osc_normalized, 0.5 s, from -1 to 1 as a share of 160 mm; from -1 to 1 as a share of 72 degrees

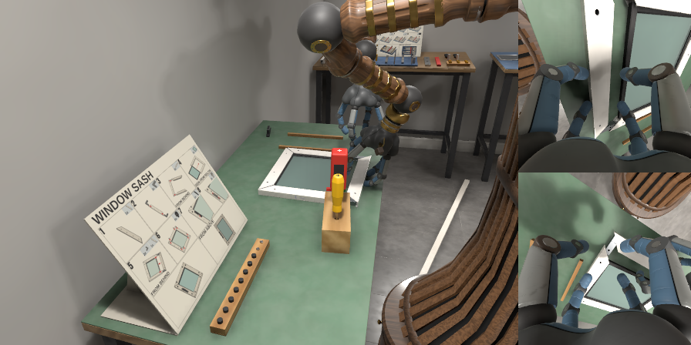R 424 -221 108, 0 0 -100, 36 93 0, 84, tips 0 -52 179, 51 0 179, 0 51 179, -51 0 179. L 419 -50 35, 43 -5 -90, 71 63 31, 84, tips 0 51 179, 52 0 179, 0 -52 178, -52 0 179. Base. Camera 442 1147 653, 23 -86 -46, -97 -23 -6

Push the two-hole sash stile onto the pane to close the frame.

[0.000, 0.000, 0.000, 0.000, 0.000, 0.000, 0.14, 0.000, 0.000, 0.000, 0.000, 0.000, 0.000, 0.000, 0.000, 0.000, 0.000, 0.000, 0.000, 0.061, -0.007, 0.004, 0.000, 0.000, 0.000, 0.15, 0.000, 0.000, 0.000, 0.000, 0.000, 0.000, 0.000, 0.000, 0.000, 0.000, 0.000, 0.000, 0.000, 0.000, 0.000]
